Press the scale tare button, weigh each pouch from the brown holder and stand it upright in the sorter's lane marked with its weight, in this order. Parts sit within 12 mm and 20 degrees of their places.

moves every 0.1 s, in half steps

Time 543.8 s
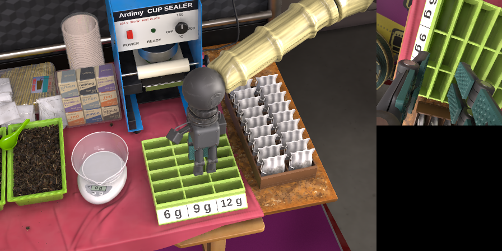C548 R508782477499600500476500597036e607702535

R605518534
R605518534
R601518532
R599518531
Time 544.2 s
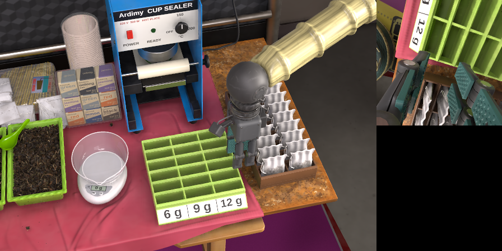C548 R531784484498600500476500597036e631707541

R591518530e629552520
R575514525e617552515
R554512518e594542508
R532508511e570534505
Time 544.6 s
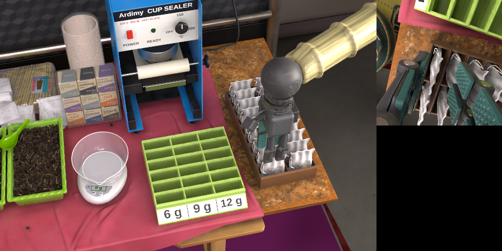C548 R547787489499600500476500597036e649715544

R513506504e548522502
R504504503501500497500
hold
hold
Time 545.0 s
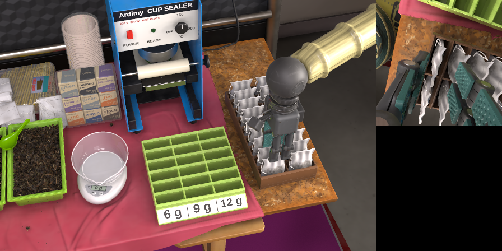C548 R550787490500600500476500597036e652716545

hold
hold
R495502498
hold
hold
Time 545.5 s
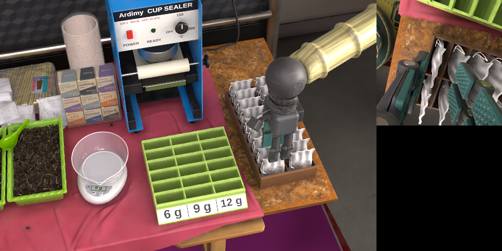C548 R549787490500600500476500597036e651715545

hold
R497520499500500500487
R496538497
R496550497
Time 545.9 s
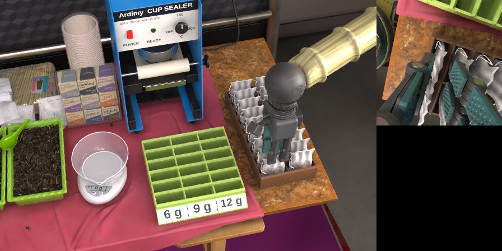C548 R549792489500600500476500597023e650716545

R497550499
R499540498
R497528499500500500513
R497516499
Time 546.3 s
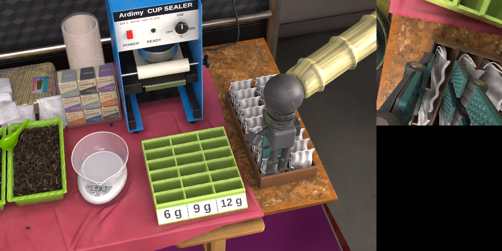C548 R549799489500600500476500597032e649719546

R497508499
R497504499
R498504501500500500471
hold
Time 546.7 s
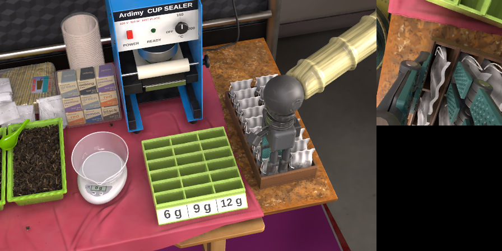C548 R549800489500600500476500597024e649719546

R497502499
hold
R497498499
R498480501
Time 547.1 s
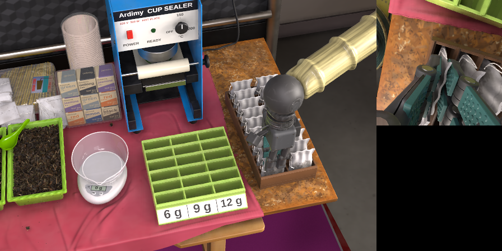C548 R549799489500600500476500597008e649719546

R497458499
R497432499499500498497
R497416499e544492493
R497416499
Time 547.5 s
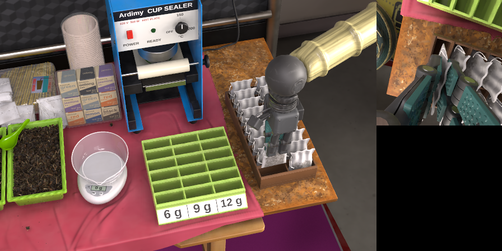C548 R549783489500600500476500597007e651715544

R491432500
R471450501502502499500
R446464500500504500500
R419480503500508500500
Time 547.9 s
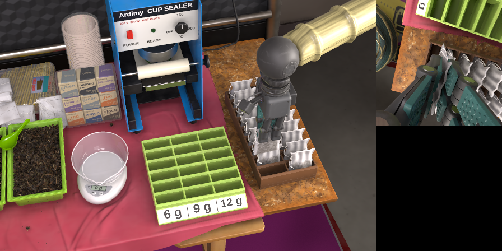C548 R542773490500600499478500597007e647708543

R400492506500510500500
R389500507500510500500e433482491
R387502508500508500500e432488490
R387502508500510500500e433488487
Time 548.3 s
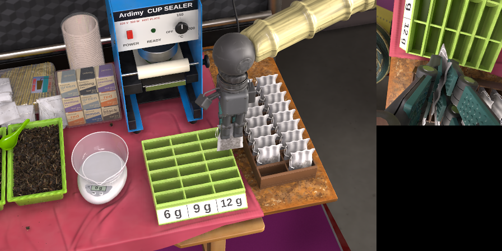C548 R519772491501600499484501599007e627702539

R387502508501510502500e434490484
R387504508501510502500
R387504508501510502500
R387504508501510502500
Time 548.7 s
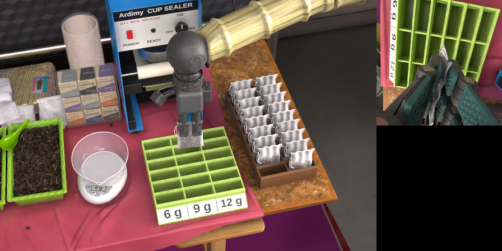C548 R496772493501600499492501600007e606699533

R389504507501510502500
R387504508501510502500
R387504508501510502500
R387504508501510502500
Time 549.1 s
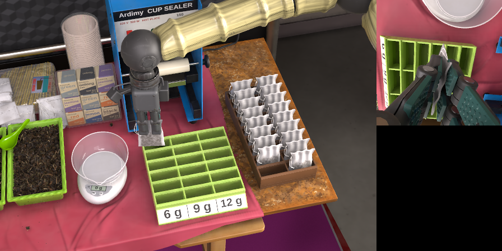C548 R472772495501600499499501600007e586699525

R387506508501510502500
R387508508501508502500
R392516508501508502500
R410528508503508501500
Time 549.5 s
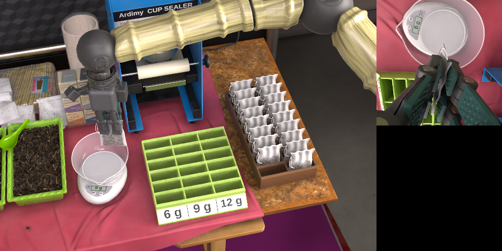C548 R450773496501600499506501600007e566704514

R431540506503506501500
R462540504501504502500
R484532504
R498518505
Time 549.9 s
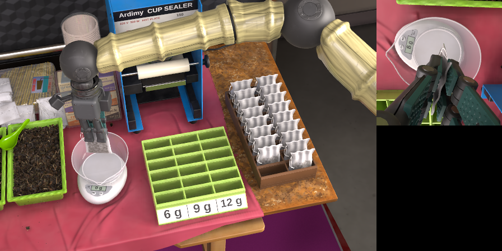C548 R442781497501600500508500600007e559709510

hold
R504500504
hold
hold
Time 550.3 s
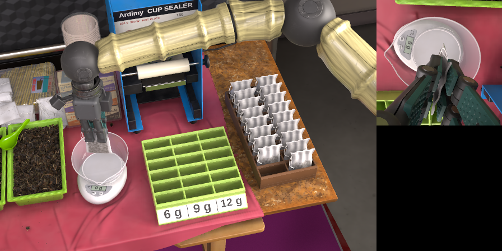C548 R443780497500600500508500600007e561708511

hold
R499506498
hold
hold
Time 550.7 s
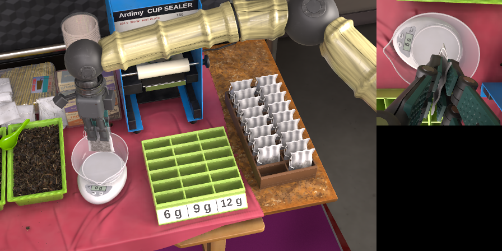C548 R444780498500600499508501600007e560709511

hold
hold
hold
R494522496
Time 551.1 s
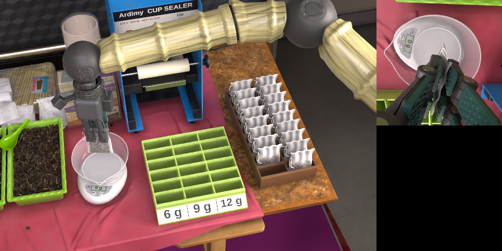C548 R443781497500600500508500600007e558709510

R500536500
R501546502
R501546502
R500538500
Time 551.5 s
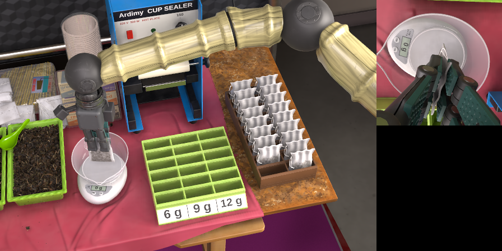C548 R443790497500600500508500600007e559713511

R500526500
R498514501
R498508501500500500519
hold
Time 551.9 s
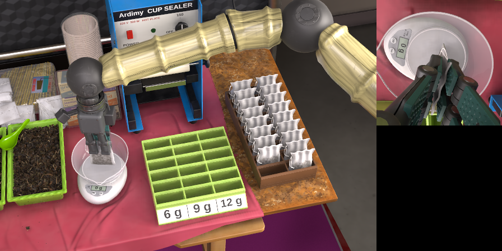C548 R443792497500600499508501600010e559714512

hold
hold
hold
hold
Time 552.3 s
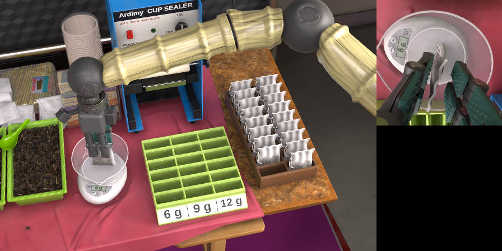C548 R444792497500600499508501600026e558714512

hold
hold
hold
hold
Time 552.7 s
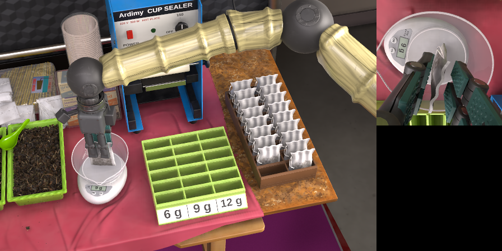C548 R443792497500600499508501600026e558714511

hold
hold
hold
hold
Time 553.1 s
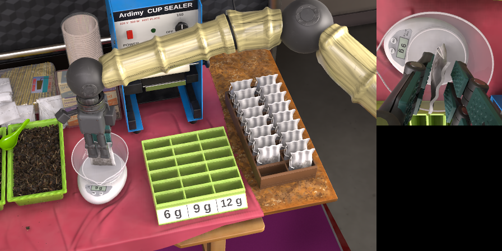C548 R443792497500600499508501600026e558714511

hold
R496504500
hold
R495504498
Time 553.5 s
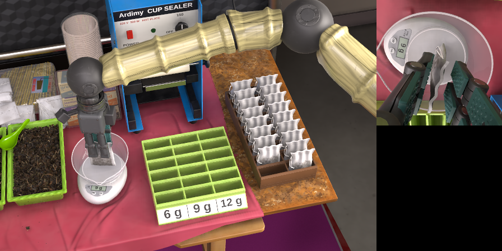C548 R443792497500600499508501600026e557714511

hold
hold
R498504501500500500481
R498504501
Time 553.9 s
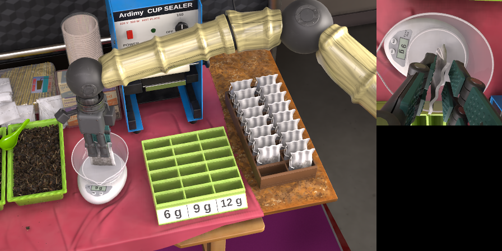C548 R443792497500600499508501600012e557714511

hold
hold
R497494499
R497474499
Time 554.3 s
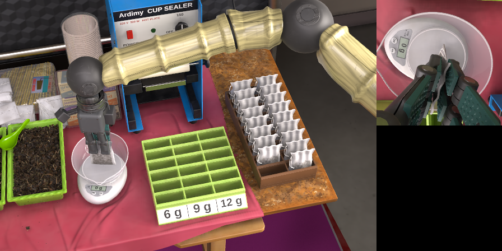C548 R443791497500600499508501600008e558714511

R501452497502500499497
R511436495502498499500
R528438488500496500500e556460530
R549452482500492500500
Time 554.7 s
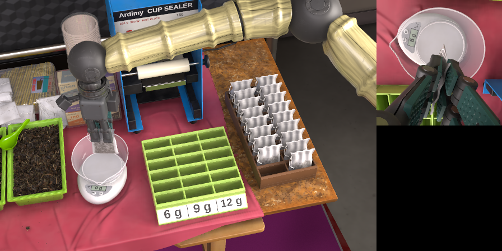C548 R448778495500600500506500600007e562708512

R571470475500490500500
R587484469500488500500
R595496465499486498500
R597504466499486498500
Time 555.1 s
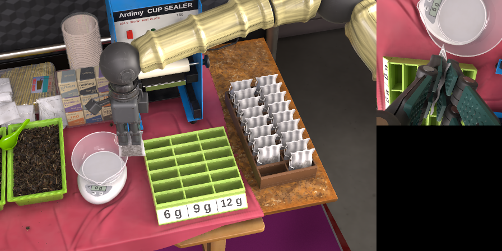C548 R466774488499600501496499600006e576701520

R595506465499486498500
R593506462498486496500
R587506458498486496500
R587508460499488498500
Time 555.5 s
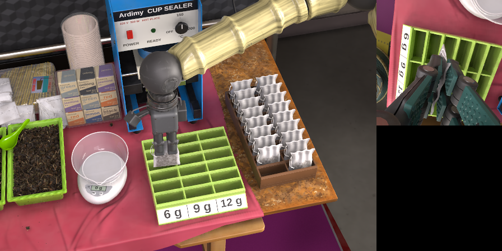C548 R487774480499600500486500599006e590698527

R586506466499488498500
R575504471498490496500
R554504475498492496500e565504526
R534504483499494498500
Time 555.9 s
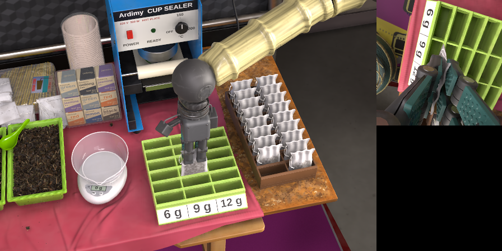C548 R502774474499600500480500598006e601697531

R521506492
hold
hold
hold
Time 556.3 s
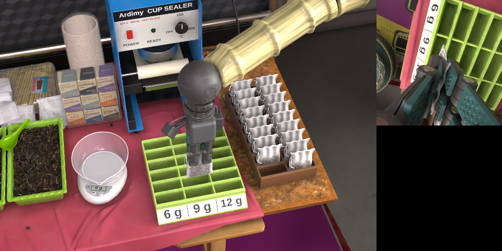C548 R504775474500600500479500598006e603697531

hold
hold
R496502497
hold
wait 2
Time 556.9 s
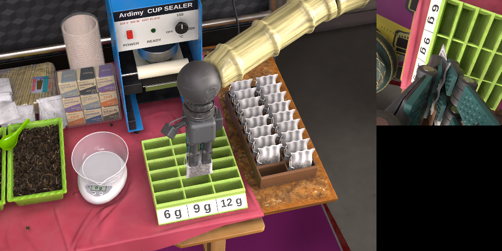C548 R504774474500600500479500598006e603697531

R496522500
R495540498
R496558497
R496564497
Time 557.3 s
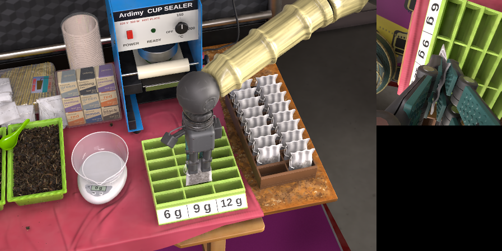C548 R503783473500600500479500598006e601700532

R497564499
R496558500
R496552500
R497548499
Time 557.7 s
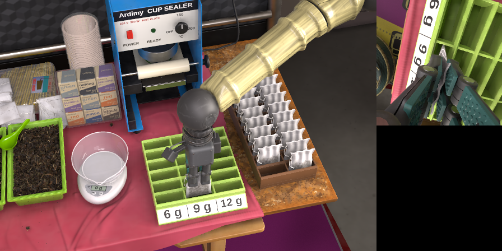C548 R503795473500600500479500598006e598704533

R498540501e522520516
R498528501
R497516499
hold
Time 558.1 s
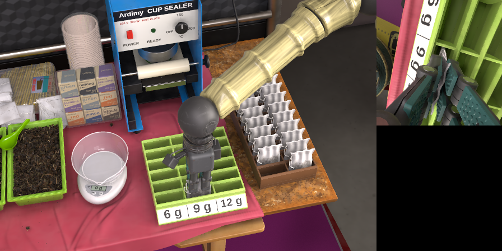C548 R503799473500600500479500598006e597707533

hold
hold
R498504501500498500514
hold
hold
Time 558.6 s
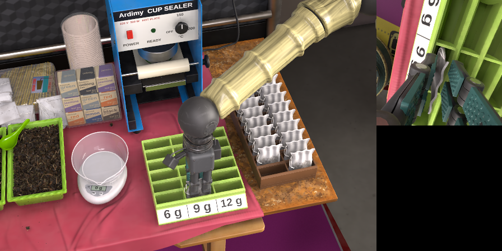C548 R503799473500600500478500598020e597707533

R497502499
R497490499
R497470499
R502452499
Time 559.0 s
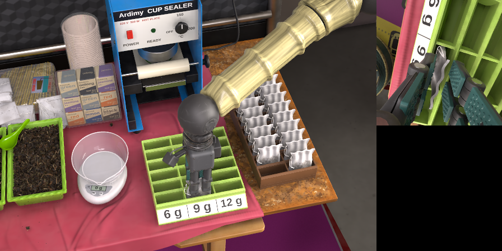C548 R503796473500600500478500598020e598706533

R508446503
R525454510
R552470518
R578486526
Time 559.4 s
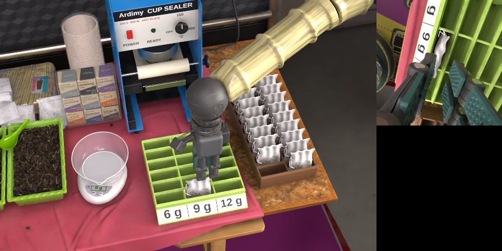C548 R509786475499600500478500598020e607702535

R594498531e628522540
R599502533501498497500e637532540
R602504533
R604504533
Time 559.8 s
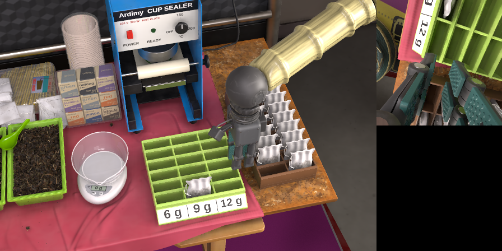C548 R531785482499600500477500597020e629706541

R605504534
R602504533499498498500
R602506533
R591508530
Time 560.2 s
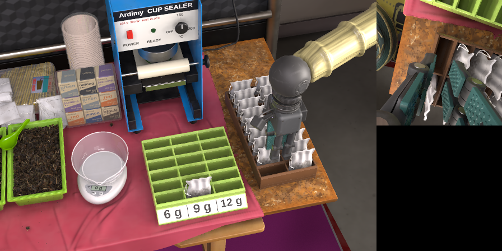C548 R554785489499600499476500597020e656716544

R578514526
R554520518501498497500
R528524511
R509522504
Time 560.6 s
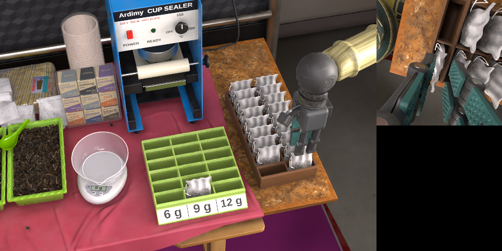C548 R566788493499600499475500597020e671725544

hold
hold
hold
R497516499
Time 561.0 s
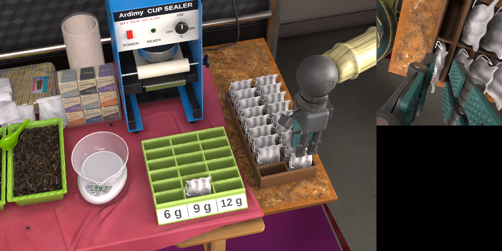C548 R567790493500600500475500597020e671726544

R500530500
R500538500
R497538499
R497532499
